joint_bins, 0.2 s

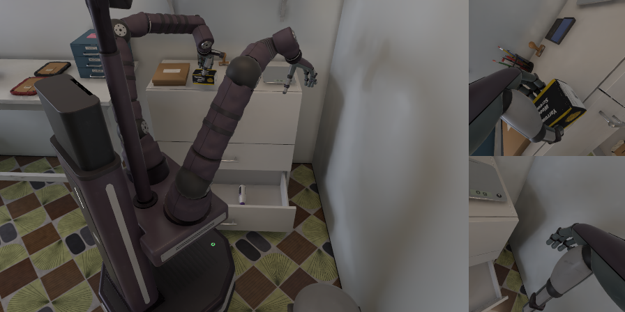R joints -23 28 3 84 -49 51 52, 696 -80 928, 0 0 -100, 99 -10 0, 114, tips 15 -24 137, 21 109 141, 4 109 141, -13 110 136, -28 111 118. L joints 39 10 40 94 115 -62 -130, 555 371 878, -13 20 -97, -82 -58 -1, 66, tips 16 -7 140, 21 -88 141, 4 -88 140, -12 -88 136, -28 -85 121. Torso joints 287. Camera -332 -806 1517, 53 58 -62, 74 -68 0

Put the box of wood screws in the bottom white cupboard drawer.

128 128 128 128 128 128 128 255 128 128 128 128 128 128 128 128 128 128 128 128 128 128 128 123 116 131 153 127 130 151 115 127 128 127 128 128 128 128 128 128 128 128 128 128 128 128 128
